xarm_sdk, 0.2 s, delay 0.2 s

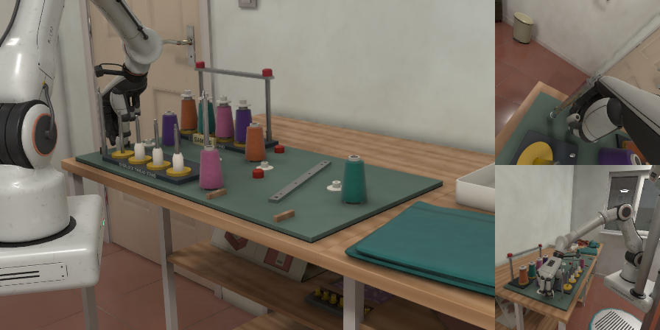R 216 604 46, 0 0 -100, -43 90 0, 17, tips 21 45 177, 34 83 179, 9 83 178, -14 57 93, -30 56 85. Base. Camera 281 -1173 466, 15 95 -28, 99 -17 -3
arm.set_servo_cartesian([215.6, 603.6, 46.3, -179.8, -0.2, -154.4])
arm.set_gripper_position(106)
arm.move_thumb(21.1, 44.7, 177.0)
arm.move_index(33.7, 82.8, 178.6)
arm.move_middle(9.1, 83.2, 178.3)
arm.move_ring(-13.8, 57.2, 93.5)
arm.move_little(-30.1, 55.8, 84.6)
base.move(0.0, 0.0, 0.0)

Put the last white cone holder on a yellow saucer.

arm.set_servo_cartesian([239.6, 594.4, 88.8, -179.9, -0.1, -157.9])
arm.set_gripper_position(0)
arm.move_thumb(22.1, 58.7, 173.0)
arm.move_index(33.0, 75.5, 176.5)
arm.move_middle(9.2, 80.2, 176.3)
arm.move_ring(-13.7, 57.2, 87.4)
arm.move_little(-29.1, 56.9, 78.5)
